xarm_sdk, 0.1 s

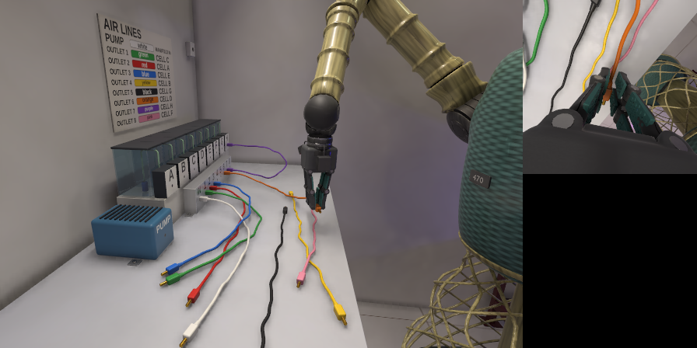R 545 -104 85, 1 1 -100, -99 -14 -1, 13. Base. Camera 689 629 379, 0 -96 -29, -100 0 1
arm.set_servo_cartesian([544.7, -104.4, 85.0, -179.5, 0.3, -82.2])
arm.set_gripper_position(98)
base.move(0.0, 0.0, 0.0)

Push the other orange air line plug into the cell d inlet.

arm.set_servo_cartesian([579.5, -139.1, 100.4, -180.0, 0.1, -94.6])
arm.set_gripper_position(0)
